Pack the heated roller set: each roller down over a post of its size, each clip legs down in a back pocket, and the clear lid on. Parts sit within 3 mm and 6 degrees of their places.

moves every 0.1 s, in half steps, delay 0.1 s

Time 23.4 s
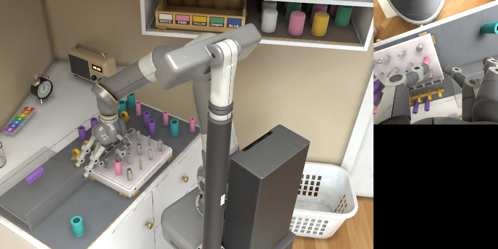C539 R430760520495600497420494441037t500469676i530618662m500530678r470618662e511637483

R448512389i500507495r500506495
R448518389
R448524389r500502499
R450530390t500499500
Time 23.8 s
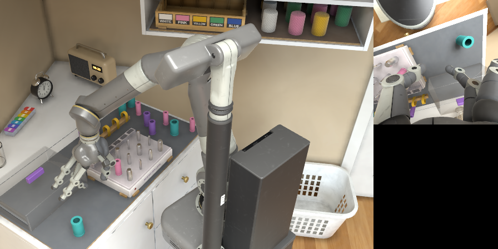C539 R420762498496600497420495441047t500464676i530624658m500534678r470624658e507638483

R454536398i500501499
R459538412
R471538436
R483536460
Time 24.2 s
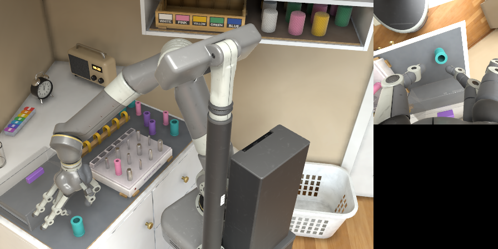C539 R409770477496600497420495441047t500463676i530623658m500535678r470625657e495641485

R494522481i500502498
R499508494
hold
hold
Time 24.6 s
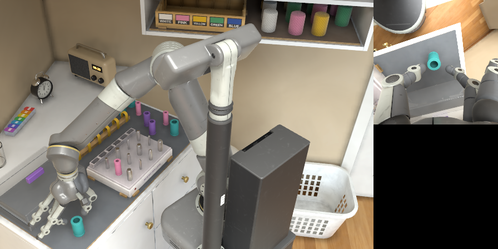C539 R408774474495600497420494441047t500463676i530623659m500535678r470625657e490643486

R503508500
R506518499t500504500i500502498m500496500
R506526499t500505500m500490500
R503530500t500505500m500495500
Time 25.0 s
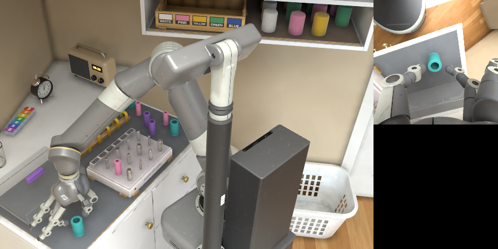C539 R408777474495600496420494441041t500466676i530622659m500531678r470625657e488644487

R501524498t500505500m500495500e475518524
R501516498t500505500m500497500
R503508500t500501500
R504502498t500504499i500501499m500492498r500497502
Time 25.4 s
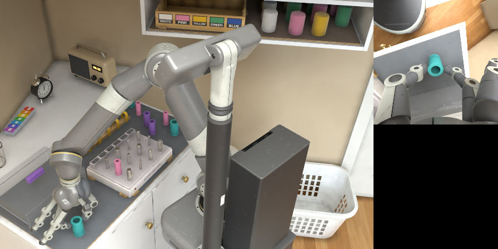C539 R408781474495600496420494441034t500470676i530622659m500527678r470625657e486645489

R503486500t500508497i500496503m500485495r500493506
R508470506t500510497i500493506m500484494r500493506
R522454524t500511497i500492506m500483495r500492506
R538446546i500494504m500484495r500492506
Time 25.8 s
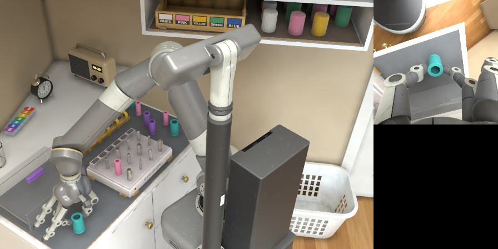C539 R410775477495600497420494441032t500470676i530614666m500525677r470617663e492643487

R554442568i500495503r500492506
R565442583i500494504r500492505
R571448588i500493504r500492505
R575452591i500493504r500492505
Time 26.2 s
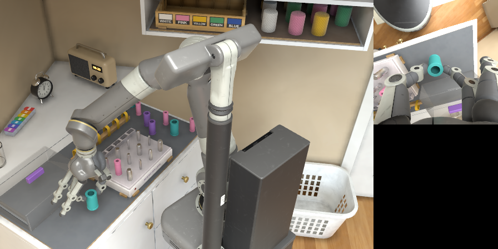C539 R424762494494600496420493441031t500470676i530606671m500525678r470607670e510637479

R575458593r500492504
R575464593i500495502
R572472591
R566482582i500496502r500495502
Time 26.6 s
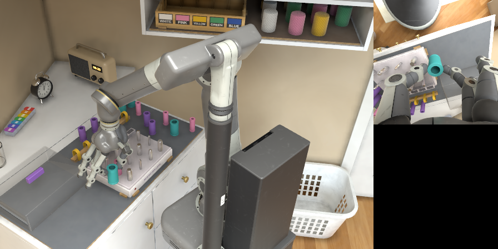C539 R437754512494600496420493441031t500470676i530600674m500525678r470599674e518635472

R553498562i500495502
R536512542
R520512520
hold
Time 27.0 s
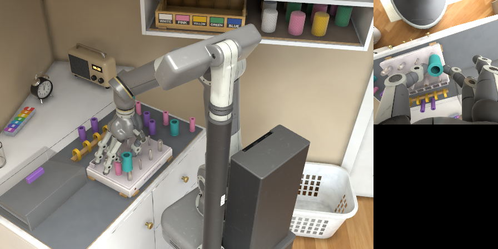C539 R447755525495600496420493441031t500470676i530594676m500525678r470595676e520635471

hold
R501500498
R500502500
R501508498501500498500
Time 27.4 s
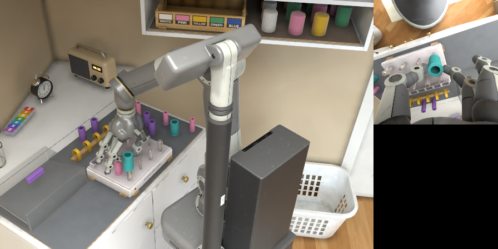C539 R447755525495600496420494441031t500470676i530594676m500525678r470595676e520635471

R501516498501500496500
R501532498
R501544498
R502548497
